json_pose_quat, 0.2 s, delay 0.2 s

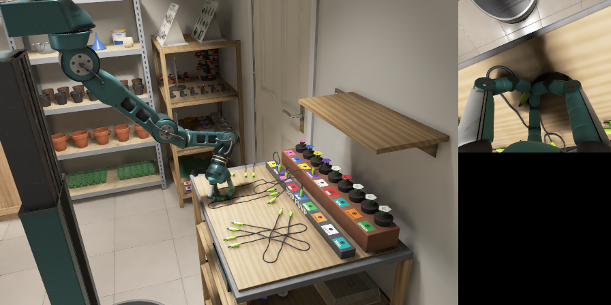R 482 45 10, 1 0 -100, 78 63 1, 3, tips 0 -16 136, 4 2 137, -8 5 137. Base. Camera 206 -1185 808, 23 87 -43, 96 -28 -5
{"arm": {"position": [0.482, 0.045, 0.010], "rotation": [0.004, 0.433, 0.901, 0.004], "gripper": 0.003, "thumb": [0.000, -0.016, 0.136], "index": [0.004, 0.002, 0.137], "middle": [-0.008, 0.005, 0.137]}, "base": [0.000, 0.000, 0.000]}

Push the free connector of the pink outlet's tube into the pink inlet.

{"arm": {"position": [0.480, 0.045, 0.022], "rotation": [-0.017, 0.413, 0.911, -0.008], "gripper": 0.000, "thumb": [0.000, -0.011, 0.133], "index": [-0.005, -0.003, 0.130], "middle": [0.003, -0.001, 0.130]}}
